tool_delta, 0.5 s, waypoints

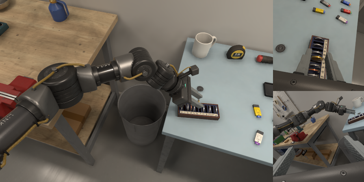R 117 476 -167, -32 7 94, 90 34 28, 110. L 219 629 382, 76 65 -9, -12 0 -99, 31. Camera 708, -2 83 56, 100 2 0

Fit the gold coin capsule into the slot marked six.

R500499500 L490500514500500500497
